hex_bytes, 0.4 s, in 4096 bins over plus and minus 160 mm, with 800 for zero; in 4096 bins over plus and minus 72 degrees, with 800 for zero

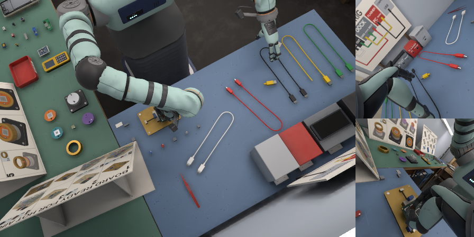R -145 957 294, -11 97 -22, -79 5 61, 2, tips 15 27 91, 15 48 91, 5 37 57. L 222 896 517, 0 100 0, -47 -1 88, 81, tips 13 10 103, 18 -89 104, 3 -90 105. Base. Camera 1000, -9 95 28, 100 10 0

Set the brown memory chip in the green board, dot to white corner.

80483686179181C9C2FFF800800800800800800800800800800800800800800800000800800800800800800800800800800800800
